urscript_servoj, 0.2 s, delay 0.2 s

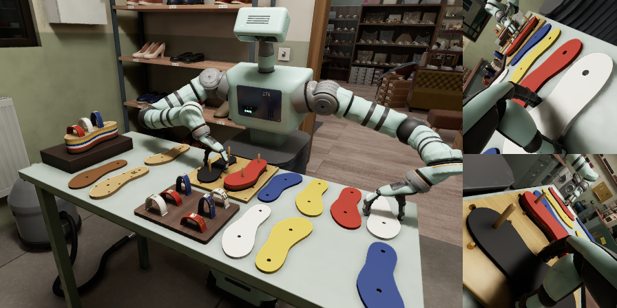R joints 55 50 -46 132 96 -82 13, 363 -47 24, 6 1 -100, -1 100 1, 67, tips 13 -1 104, 17 77 105, 3 81 105. L joints -12 72 27 94 146 -105 -53, 344 500 11, 5 0 -100, -22 98 -1, 74, tips 13 4 104, 17 -82 105, 3 -83 105. Torso joints 171. Base. Camera 1151 446 473, -81 -44 -40, -49 87 3
servoj([0.9560, 0.8645, -0.7985, 2.2976, 1.6731, -1.4356, 0.2333]) # right
rq_move(43) # right
set_thumb([0.013, -0.001, 0.104]) # right
set_index([0.017, 0.077, 0.105]) # right
set_middle([0.003, 0.081, 0.105]) # right
servoj([-0.2117, 1.2615, 0.4686, 1.6381, 2.5400, -1.8328, -0.9267]) # left
rq_move(21) # left
set_thumb([0.013, 0.004, 0.104]) # left
set_index([0.017, -0.082, 0.105]) # left
set_middle([0.003, -0.083, 0.105]) # left
set_torso([0.171])
set_base([0.000, 0.000, 0.0000])

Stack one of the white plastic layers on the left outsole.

servoj([1.0647, 0.9379, -0.7457, 2.3115, 1.8321, -1.4530, 0.2655]) # right
rq_move(4) # right
set_thumb([0.013, -0.007, 0.104]) # right
set_index([0.017, 0.085, 0.105]) # right
set_middle([0.003, 0.087, 0.105]) # right
servoj([-0.2106, 1.2599, 0.4655, 1.6372, 2.5359, -1.8319, -0.9275]) # left
rq_move(88) # left
set_thumb([0.013, -0.002, 0.104]) # left
set_index([0.017, -0.075, 0.105]) # left
set_middle([0.003, -0.076, 0.105]) # left
set_base([0.000, 0.000, 0.0002])
